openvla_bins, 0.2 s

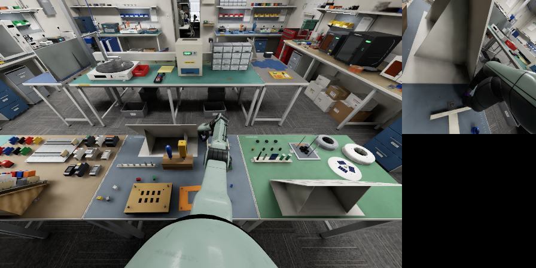R 18 36 1033, 0 71 71, -81 -42 42, 1, tips 20 41 149, 21 71 150, 8 52 89, -13 49 79. Base. Head 0 45. Camera 783, 0 -71 -71

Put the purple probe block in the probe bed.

129 123 121 128 128 128 0 128 130 127 129 125 127 128 128 127 128 128 127 128 128 128 128 128
